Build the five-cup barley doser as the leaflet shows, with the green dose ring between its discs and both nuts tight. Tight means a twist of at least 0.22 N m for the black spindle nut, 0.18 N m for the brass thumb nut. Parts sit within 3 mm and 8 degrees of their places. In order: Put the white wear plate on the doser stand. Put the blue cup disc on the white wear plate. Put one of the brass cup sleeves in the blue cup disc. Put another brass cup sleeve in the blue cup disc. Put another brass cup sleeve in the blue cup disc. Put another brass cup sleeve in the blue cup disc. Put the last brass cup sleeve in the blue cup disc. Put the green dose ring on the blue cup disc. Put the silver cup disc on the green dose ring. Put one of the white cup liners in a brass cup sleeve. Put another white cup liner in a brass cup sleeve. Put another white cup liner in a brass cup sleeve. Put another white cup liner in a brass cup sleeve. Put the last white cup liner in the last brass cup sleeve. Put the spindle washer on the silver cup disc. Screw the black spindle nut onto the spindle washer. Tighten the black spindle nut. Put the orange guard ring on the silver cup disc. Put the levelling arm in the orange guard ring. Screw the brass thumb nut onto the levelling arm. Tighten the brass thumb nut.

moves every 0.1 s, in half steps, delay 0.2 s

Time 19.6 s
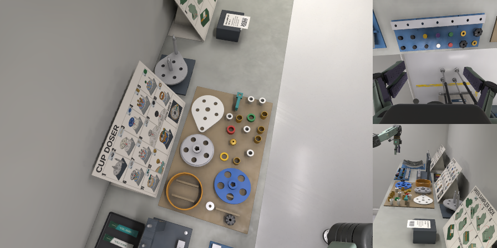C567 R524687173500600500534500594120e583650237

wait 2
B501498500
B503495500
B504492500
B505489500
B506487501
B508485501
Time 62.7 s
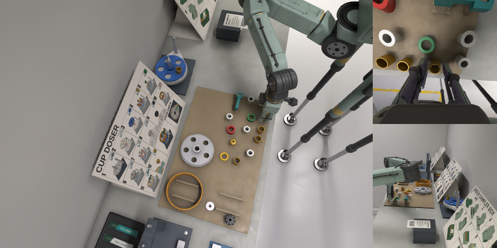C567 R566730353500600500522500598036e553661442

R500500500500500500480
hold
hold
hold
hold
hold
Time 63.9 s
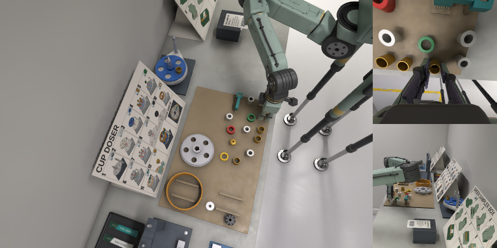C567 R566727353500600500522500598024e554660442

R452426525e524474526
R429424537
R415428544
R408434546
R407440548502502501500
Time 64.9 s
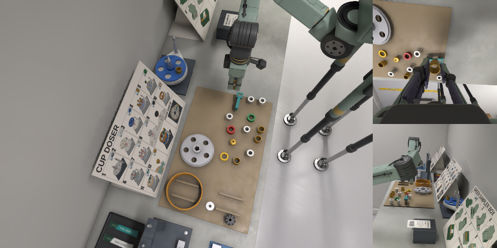C567 R528692372501600499523500597024e562653453

R394466554502502501500e489492478
R393470555e484492470
R390476556502502504500e480494462
R391484554502502504500e475496454
R387496556e470500444
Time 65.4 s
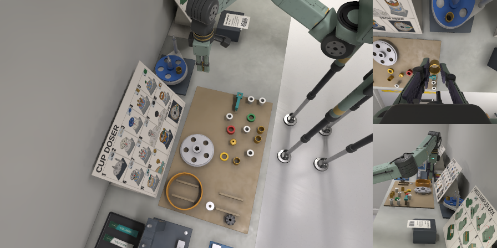C567 R500682387502600499524500597024e559652446

R389508553502502504500e469504435
R395526552e466510429
R403540548502502504500
R417566540
R433590532503500502490
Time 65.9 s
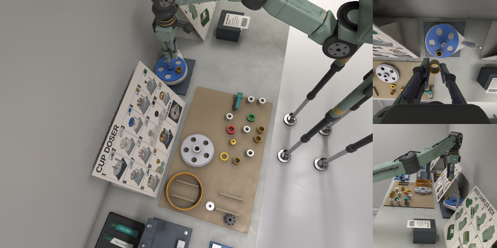C567 R471684401502600499526501597024e550654427

R454600522503500502500
R476596510
R489574505
R497554501
R499526497
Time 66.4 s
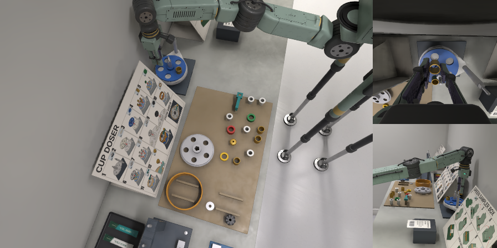C567 R459707408501600500526500596024e545666423

R501510498
R500500500
hold
hold
hold
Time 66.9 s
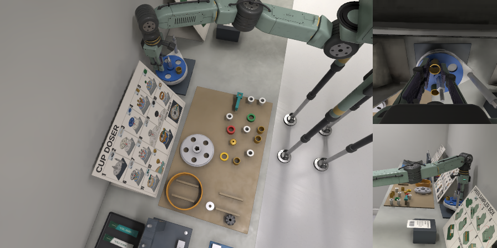C567 R459712408500600500526500596024e545668425

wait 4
R500502500
R500504500
R500508500e504498508
R500508500e503498509
R500508500e503502507
R500508500499500502500e500506507
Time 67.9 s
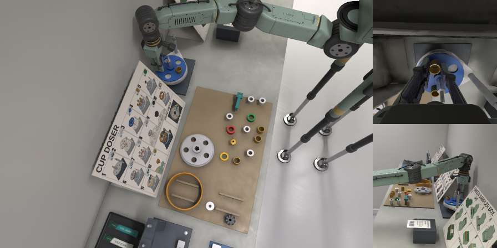C567 R458713408500600500526500596024e545668426

R500510500e501502506
R500506500500500500500e502498501
hold
hold
hold
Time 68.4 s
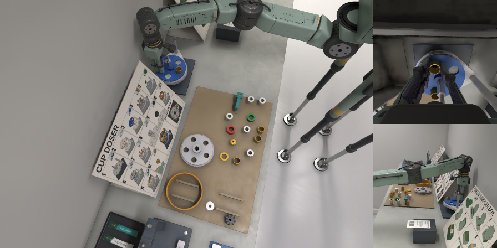C567 R459715408500600500526500596024e546668427

R500502500500500500510
R500502500500500500508
hold
hold
hold
hold
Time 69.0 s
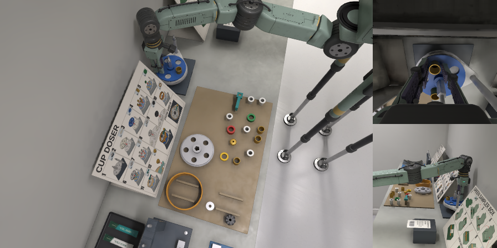C567 R459715408500600500526500596032e546669427

R500480500
R500456500
R505426496
R514406490
R533396476500494500500
R554406459500486500500
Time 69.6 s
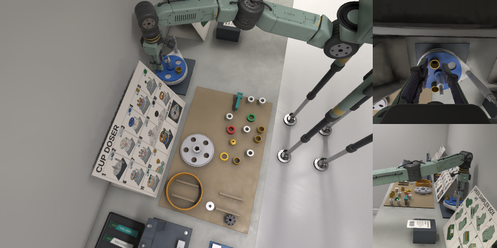C567 R459707407500600500526500596032e546665424

R576434448501478498500e529464561
R593458437501472498504e531474569
R599484432501468498500e526490561
R602502429498464499500e522502553
R603516427498462496500e517508543
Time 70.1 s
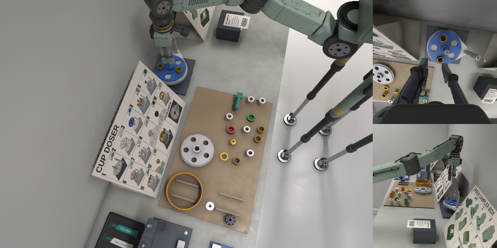C567 R478685394499600501509499600033e553654437

R605524426498462496500e510514531
R600530430498462496500e504518522
R602538429498462496500e500522514
R599540432499464497500e500510507
R600546430499462497500e503492499
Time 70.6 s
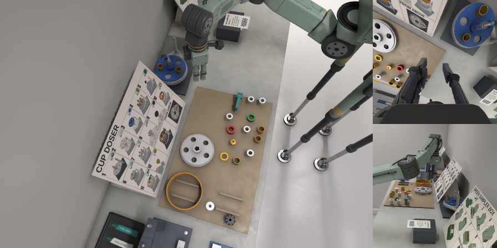C567 R502689377499600500477499597036e556656444

R598548431499462497500e497496491
R596550433499464497500e487512484
R594554433498466496500e481520478
R594556433498466496500e478522468
R595558434499466497500e475522459
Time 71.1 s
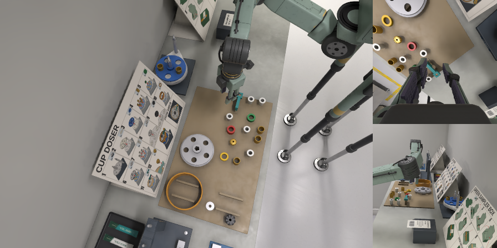C567 R531702357499600501443498582036e554657442

R591558436498470499500e474522453
R584556441498474499500e474522449
R574552448499480497500e478520451
R554542464498488499500
R535530478
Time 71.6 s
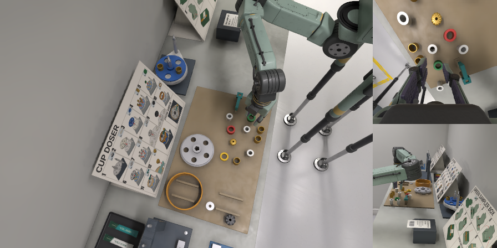C567 R553716342499600501424499565036e549661432

R514514490
hold
R500500500
R500500500
hold
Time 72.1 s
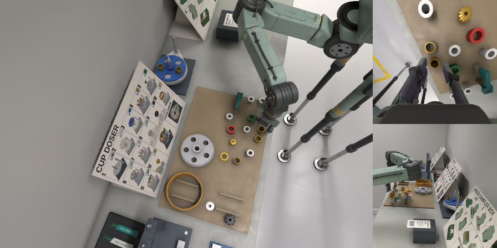C567 R561723336500600500421500561036e546664426

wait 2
R500516500
R500530500
R500534500
R500530500
R500518500
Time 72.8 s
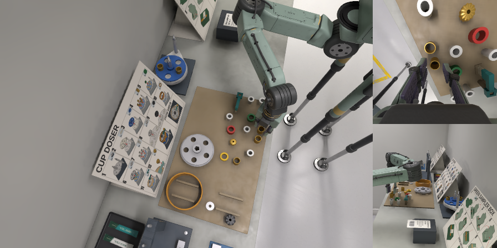C567 R561726336500600500421500561036e546666426

R500506500
hold
R502500501500500500480
hold
R500500500
hold
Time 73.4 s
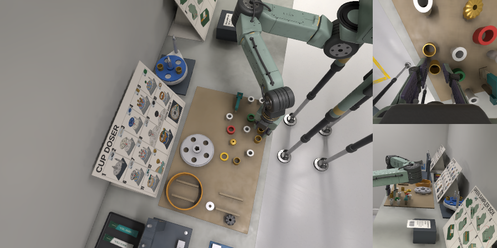C567 R561730336500600500421500561035e546668426

hold
hold
hold
hold
R499482502
R492462504e507478504
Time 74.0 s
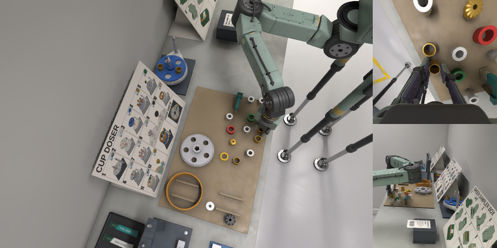C567 R561730336500600500421500561024e546668425

R472444517e513470521
R449436533
R426442549
R412454559
R403466565e521496551
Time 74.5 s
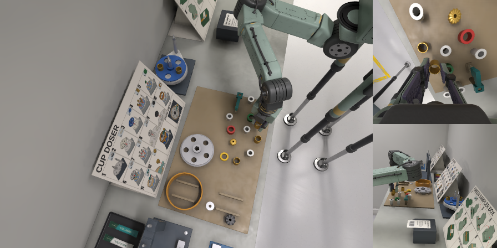C567 R555719340500600500421500561024e548663430

R400474565502502501500e520496542
R400480565e515502535
R397484566502502501500e513504528
R400488565e510504521
R399492567502502501500e507504514
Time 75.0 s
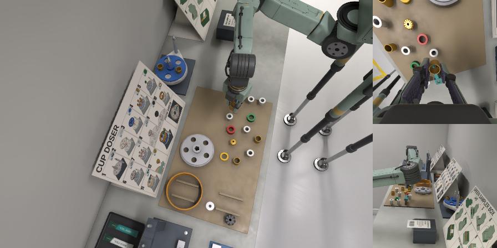C567 R527709359501600500421501562024e554663444

R399494567501502503500e503506509
R397496566501502503500e501504503
R399500564e496502492
R399502564501502503500e490504483
R397504566e485504475
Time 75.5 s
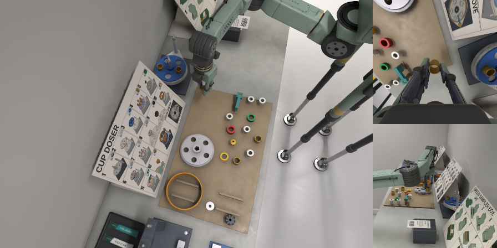C567 R499707377501600499423501563024e554665446

R399508567501502503500e482504469
R407512558e481506463
R416514552e480506458
R442518536
R465518522503502502500
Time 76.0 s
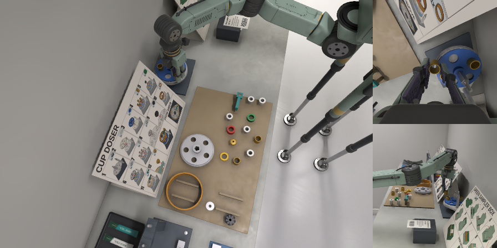C567 R476709392501600499423502564024e550666439

R484510509
hold
hold
R499500497
hold
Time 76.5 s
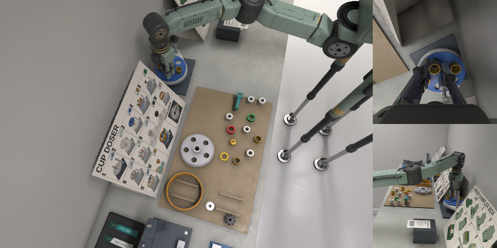C567 R467712398500600500424500565024e548668434

hold
R500500500
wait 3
R499502502
R499506502
R500508500
R500508500
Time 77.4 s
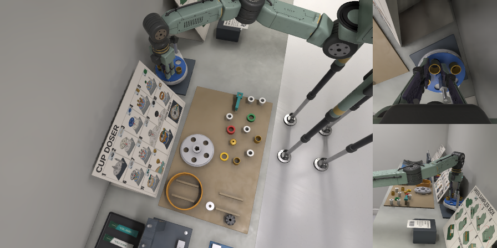C567 R467712398500600500424500565024e548668433

R500508500
R500508500
R500508500
R500508500
hold
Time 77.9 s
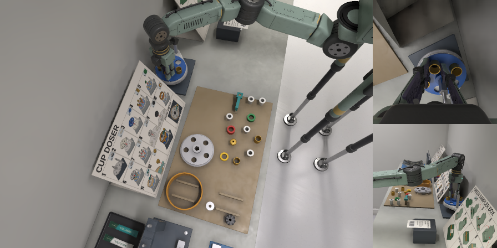C567 R466714398500600500424500565024e548669434

hold
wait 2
R501500498499500502510
R501500498499500502508
hold
hold
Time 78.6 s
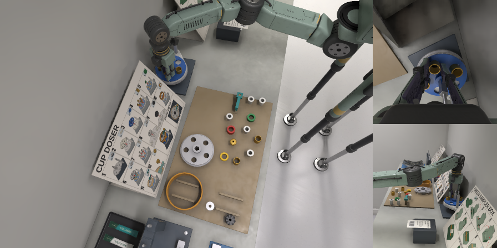C567 R467715398500600500424500565024e548670434

hold
hold
R500480500
R503460499
R513450492
R526452479e507474504
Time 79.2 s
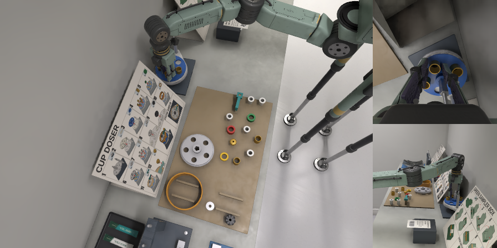C567 R467714398499600500424500565032e548669434

R554466457e511474519
R580482436501500498504e516486533
R596494423499498497500e517498536
R599504422e510500524
R601514419499498497500e509504518
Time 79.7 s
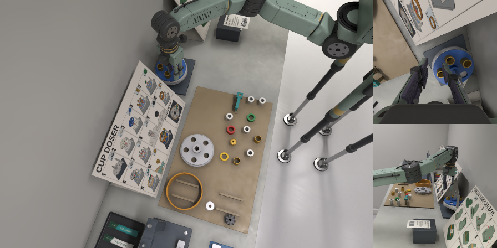C567 R478703389499600500424499565032e551663438

R602518417e503504507
R602520417499498497500e496504495
R601522419e493504488
R600524420498498499500e491506484
R601524419e486506474
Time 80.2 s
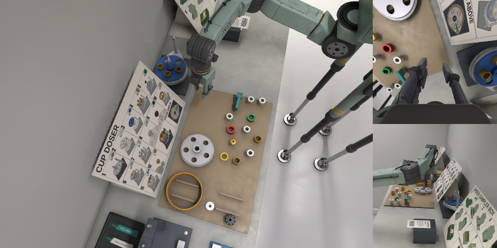C567 R508707365499600501422499563036e552663441

R602526417499498497500e483504462
R597528421499498497500e483500454
R599532418e481502446
R596532423498498499500e480508440
R590530428e482506437
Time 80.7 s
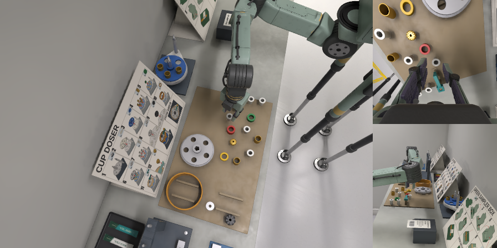C567 R535714344499600501422499562036e548663430

R583530435499498497500e485504437
R559526453
R536520469
R516510487
hold
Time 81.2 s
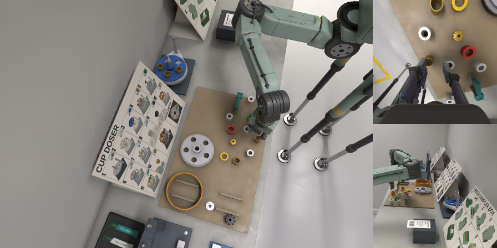C567 R555722327500600501421499561036e544665416

R500500500
hold
hold
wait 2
R500516500
R498530499
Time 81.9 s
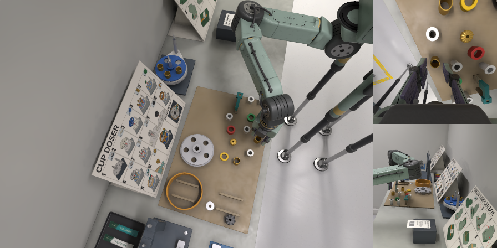C567 R557723326500600500421500561036e544665416

R500534500
R500530500
R500518500
hold
hold
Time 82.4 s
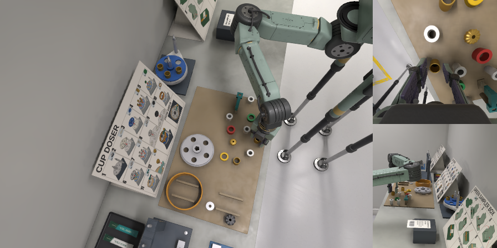C567 R556730326500600500421500561036e544669416

R500500500500500500480
hold
hold
hold
hold
hold
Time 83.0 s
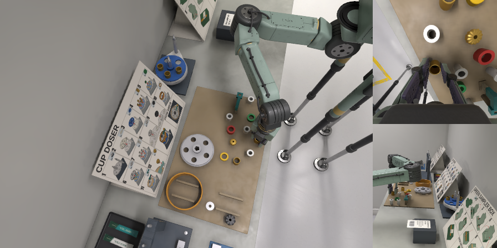C567 R556730326500600500421500561024e544669416

hold
hold
R500480500
R497458505e506474506
R483434518e510464521
R468420536e515464539
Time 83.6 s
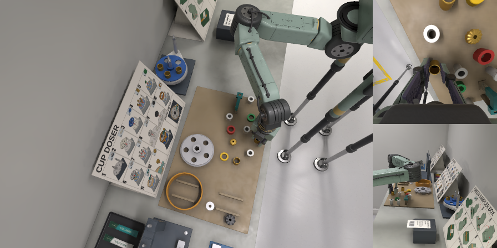C567 R556729326500600500421500561024e544669416

R449420557500498500500e518472556
R437432571e521480565
R428442582500496500500e523488569
R426454585e524494565
R422462590502496501500e523500562
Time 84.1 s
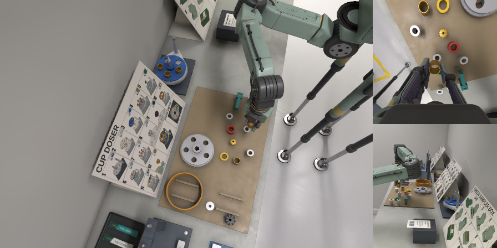C567 R546709338500600500420500560024e548661428

R422470590502496501500e525496556
R418476592503496499500e535472555
R418480592502496501500e533474547
R419484590502496501500e525494538
R418490592502496501500e516508530
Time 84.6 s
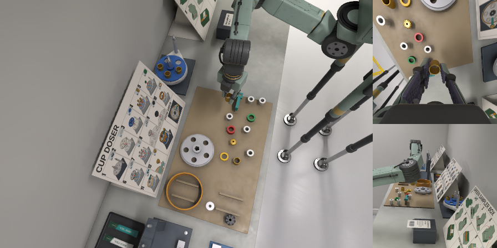C567 R523699364501600500418501557024e557657447

R419496590502496501500e512510525
R418500592502496501500e510512521
R418504592502496501500e505510513
R418512592502496501500e503514509
R418520592501496503500e498514503
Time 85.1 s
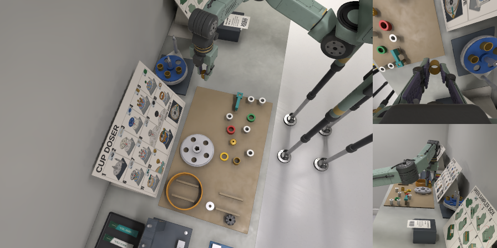C567 R501697389501600500415501553024e560660453

R423530585501496503500e494518498
R431544577e491522496
R444554561502498501500e491526496
R464552539
R483540515
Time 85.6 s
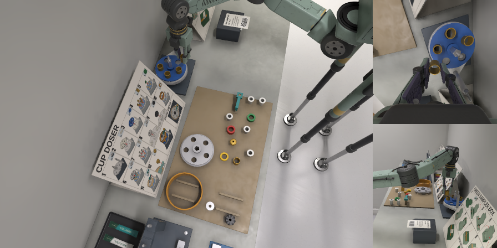C567 R481705412501600500414501551024e558665453

R496524502
hold
hold
R499500497
hold
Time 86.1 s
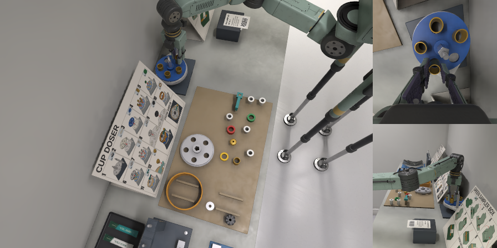C567 R478712416500600501414500550024e558668453

hold
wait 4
R500502500
R500506500
R500508500
R500508500
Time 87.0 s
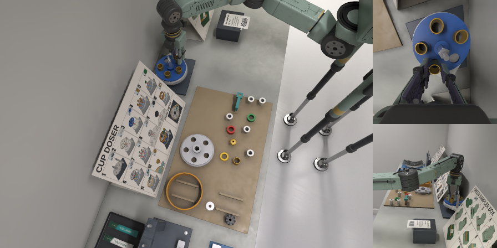C567 R478712415501600501414500550024e557668453

R500508500
R500508500
R500508500
R500506500
hold
